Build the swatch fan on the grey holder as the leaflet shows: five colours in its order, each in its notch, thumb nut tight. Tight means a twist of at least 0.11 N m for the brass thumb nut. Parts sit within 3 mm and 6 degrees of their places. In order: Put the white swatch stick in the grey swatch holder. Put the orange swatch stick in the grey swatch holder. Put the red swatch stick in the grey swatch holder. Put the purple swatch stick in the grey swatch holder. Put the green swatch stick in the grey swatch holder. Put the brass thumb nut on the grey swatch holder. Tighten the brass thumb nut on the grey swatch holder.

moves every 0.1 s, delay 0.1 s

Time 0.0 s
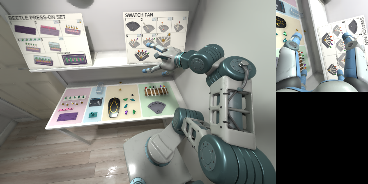C551 R528574364460550577574468559160t500407658i593500658m500593658r407500658e553567252

hold
B495500495
B483500482
B468501465
R502499497 B456502451
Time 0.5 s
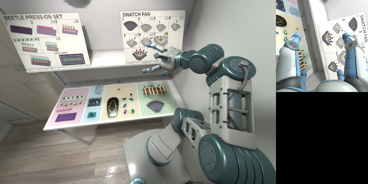C551 R528574364460550577574468559160t500407658i593500658m500593658r407500658e553567253

B449503444
B447503444
B452502450
B463501462
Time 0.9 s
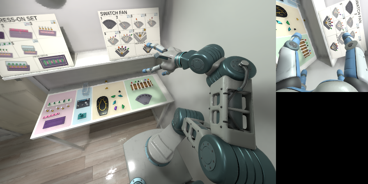C551 R528574364460550577574468559160t500407658i593500658m500593658r407500658e553567252

B477501477
hold
R499500502
hold
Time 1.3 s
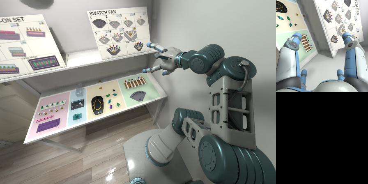C551 R528574364460550577574468559160t500407658i593500658m500593658r407500658e553567252

hold
R500500499
hold
hold
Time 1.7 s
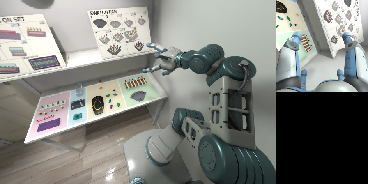C551 R528574364460550577574468559160t500407658i593500658m500593658r407500658e553567252

hold
hold
R499501503500499499500
R498503507501496497500e508494505
R497507513501493495500e515489509
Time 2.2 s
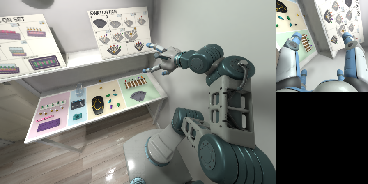C551 R527575366459550576572466561160t500407658i593500658m500593658r407500658e555566253

R496512519502490493500e520484514
R493519524503488490500e522482520
R489527528504485486500e524480526
R485536529504483482500e523479533
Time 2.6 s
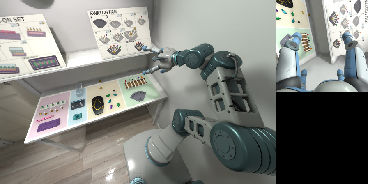C551 R525581374454553571558457569160t500407658i593500658m500593658r407500658e561561258

R482546528505481479500e519480539
R478556525506479475500e514483543
R477564520507477471500e507486546
R476569513508475468500e499490547
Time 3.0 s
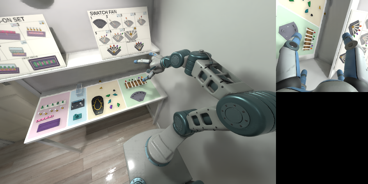C551 R515606385455565561511437577160t500407658i593500658m500593658r407500658e569551280

R477571505509473466500e491494544
R481569498509472465500e485497540
R485563494509472466500e480500535
R489555491509473468500e477503528
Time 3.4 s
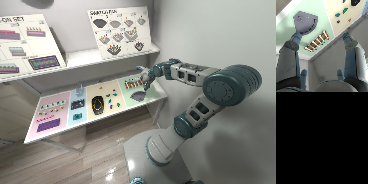C551 R507635386467578554450437560160t500407658i593500658m500593658r407500658e563550297

R491546490508475472500e478505521
R495536490507479477500e480505516
R498525493505484483500e485504510
R498516495503490489500e489503506
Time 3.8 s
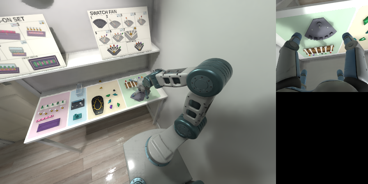C551 R505649382477581553418454534160t500407658i593500658m500593658r407500658e556551304

R499507497501496495500
R500502499
hold
hold
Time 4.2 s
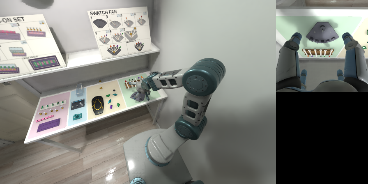C551 R505653381479582553413460528160t500407658i593500658m500593658r407500658e553552305

hold
R499502506t500508500i492500500m500492500r508500500
R499504513t500512500i488500500m500488500r512500500
R498506520t500511500i489500500m500489500r511500500
R498507525t500511499i489500499m500490499r510500499
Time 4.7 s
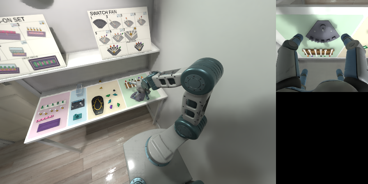C551 R505654385479582553413459529149t500416658i584500658m500584658r416500658e551553309

R497509529t500511500i489500500m500489500r511500500
R496510532t500511500i489500500m500489500r511500500
R496511534t500512500i488500500m500488500r511500500
R496511534t500511500i489500500m500489500r511500500
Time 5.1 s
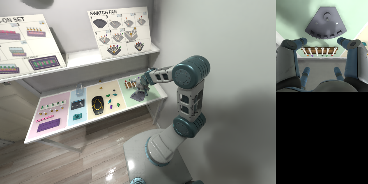C551 R503657396479582553413460529126t500428658i573500658m500573658r427500658e548556317

R497511533t500512500i489500500m500489500r511500500
R496510533t500512500i489500500m500489500r511500500
R497511533501501500500t500512500i489500500m500489500r511500500
R496512533t500512500i488500500m500488500r512500500
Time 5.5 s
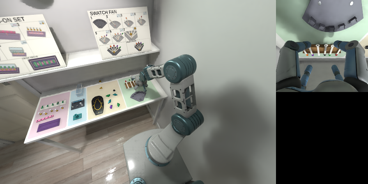C551 R501662412479582553413460529094t500445658i558500658m500559658r441500658e542563331

R496512532t500512500i488500500m500488500r512500500
R496512531t500512500i488500500m500488500r512500500e493519523
R497511528t500513500i487500500m500487500r513500500
R497510523t500513500i487500500m500487500r513500500
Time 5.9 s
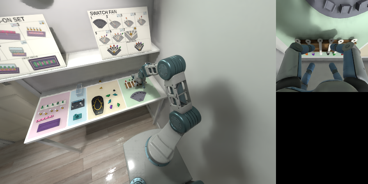C551 R500668425480582553413460529065t500461658i545500658m500545658r455500658e538570341

R497509516t500511500i487500500m500487500r513500500
R498507511t500506500i488500500m500487500r513500500
R499503505t500503499i496500499m500496499r504500499
Rt500507498i492500497m500492497r508500497
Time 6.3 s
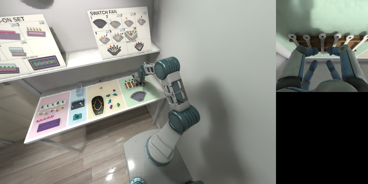C551 R499671432480582554413459529038t500473658i530500658m500529658r470500658e537573346

R500500500t500502499i497500499m500497499r503500499
Rt500503499i493500498m500493498r507500498
Rt500504498i491500497m500490497r510500497
R499503502t500499501i501500501m500501501r499500501
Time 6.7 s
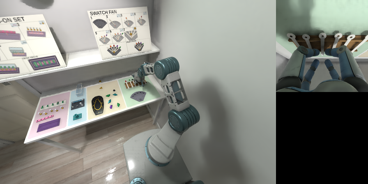C551 R499671432480582554413459529028t500477656i524500656m500524656r476500656e537574346

R498509505t500496502
R497513507
R498511505
R499506502t500504500i497500501m500497501r503500501
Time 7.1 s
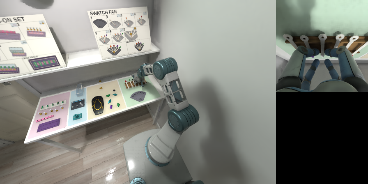C551 R498675434480582554413459529032t500474658i525500657m500525657r475500657e535577349

R500504500
R500505500i497500500m500497500r503500500
R500504500t500504498i495500498m500494497r506500497
Rt500506497i491500496m500489495r511500495
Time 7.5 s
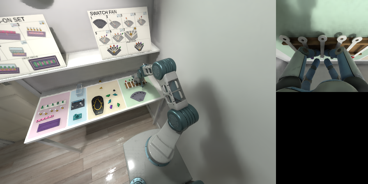C551 R498676435480582554413459529023t500480657i521500657m500522657r477500657e535577349

R500503500t500507498i490500496m500488495r512500495
hold
Rt500503499i494500498m500497499r503500499
Rt500503498i493500496
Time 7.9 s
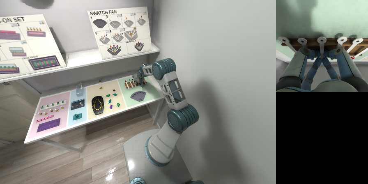C551 R498677435480582554413459529009t500483656i517500655m500512653r488500653e535577349

Rm500499499r501500499
hold
Ri493500497
hold
R500496498
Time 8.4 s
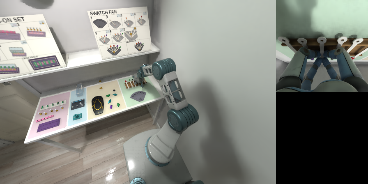C551 R498677434480582554413459529009t500483655i517500655m500512653r488500653e535577349

R499488494
R498481484500498500500t500501500i497500499m500502502r498500502
R497480472500494500500t500499501i500500501m500505503r495500503
R497485466501489501500t500501500i499500500m500504502r496500502
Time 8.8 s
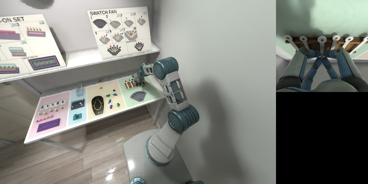C551 R497672430479582553413459527011t500482656i518500656m500513654r487500654e536574346

R497490467501485501500i497500498m500501500r499500500
R498495470501483501500t500503498i495500497m500499499r501500499
R498497473501483502500t500504498i494500497m500497498r503500498
R498498474501482502500t500504498i494500497m500496498r504500498
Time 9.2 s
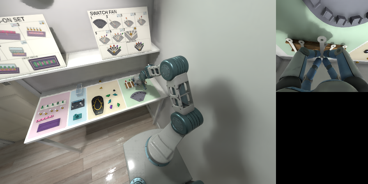C551 R496668416467580549410458508013t500482656i518500655m500515654r485500654e542567337

R498499475501482502500t500505498i493500497m500496498r504500498
R497499475501482502500
R497499475501482502500i492500497
R498500473501482501500e514502492
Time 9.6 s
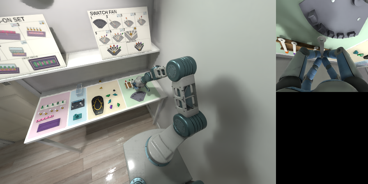C551 R494667403452578539413456480010t500483656i517500655m500512653r488500653e550565333

R498500471501482501500
R497501467501485502500
R496502464501489502500
R496504465500493501500t500503498i494500497m500500501r500500501
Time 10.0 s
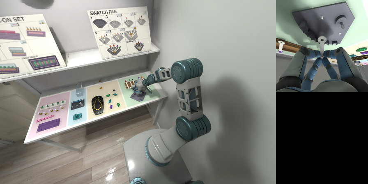C551 R493667391443577530419455463010t500483656i517500656m500512653r488500653e553565330

R497506474t500501500i498500499m500503502r497500502
R498506485i499500499m500504502r496500502
R499504494t500501500
hold
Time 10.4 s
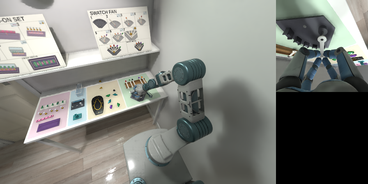C551 R492669382442576528421454459014t500482656i518500656m500515655r485500655e553564326

R500500500500499500500
hold
hold
R498502501499501499500
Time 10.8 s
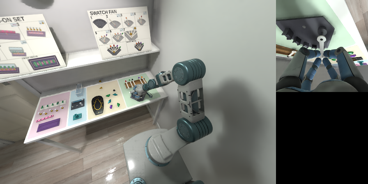C551 R492669382442576527421454459014t500482656i518500656m500516655r484500655e554564327

R497505501499502498500
R497504501499501498500
R498502500
R499501500
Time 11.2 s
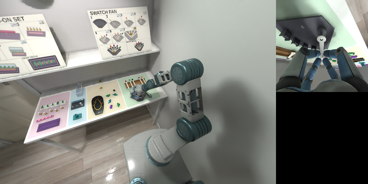C551 R491671382444578527420456460015t500482656i518500656m500516655r484500655e552564327

R499502500
hold
R500501501
R501501501
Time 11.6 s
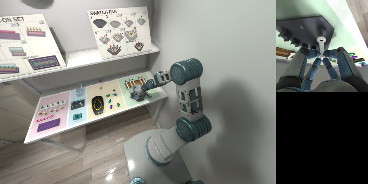C551 R491671382444578527420456461015t500482656i518500656m500516655r484500655e551565328

R500502500
hold
hold
hold
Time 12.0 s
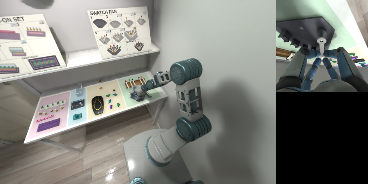C551 R491672382444578527420456460015t500482656i518500656m500516655r484500655e551565328

R500502500
R500505500
R500506500
R500506500
